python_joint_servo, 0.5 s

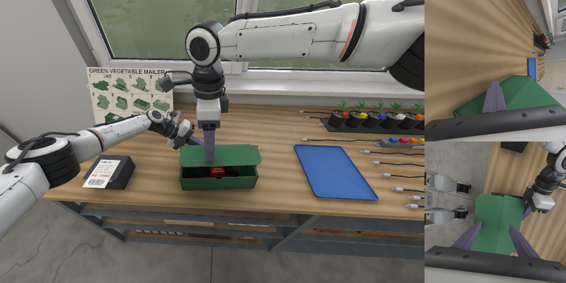R joints 111 8 -105 81 113 -83 -23, 465 8 211, 0 0 -100, 100 3 0, 80. L joints 72 19 -93 43 138 -57 3, 604 16 35, 2 -77 -64, 2 -64 77, 0. Torso joints 330. Base. Head 0 45. Camera 151 0 542, 71 0 -71, 0 -100 0
right.servo_j([1.941, 0.133, -1.828, 1.412, 1.966, -1.442, -0.398])
right.gripper.move(0.080)
left.servo_j([1.251, 0.324, -1.623, 0.756, 2.409, -0.994, 0.051])
left.gripper.move(0.000)
torso.move(0.330)
base.move(0.000, 0.000, 0.000)
head.move(-0.001, 0.787)

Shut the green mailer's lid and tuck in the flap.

right.servo_j([1.875, 0.137, -1.862, 1.453, 1.894, -1.371, -0.363])
left.servo_j([1.252, 0.322, -1.623, 0.753, 2.409, -0.997, 0.049])
head.move(0.001, 0.787)
